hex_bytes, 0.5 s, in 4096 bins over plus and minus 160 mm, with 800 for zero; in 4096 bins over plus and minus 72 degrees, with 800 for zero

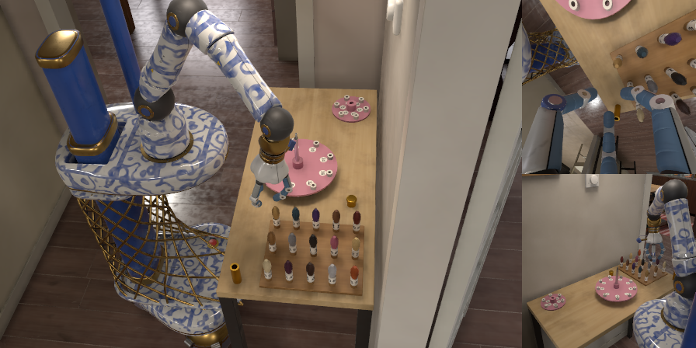R -82 1076 939, -18 98 4, 42 11 -90, 40, tips 0 -28 146, 24 14 146, -24 14 146. Base. Camera 2070, -6 73 68, 100 9 0

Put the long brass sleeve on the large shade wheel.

33CAF77E67A786D7D8B78800800800800800800800800800800800800
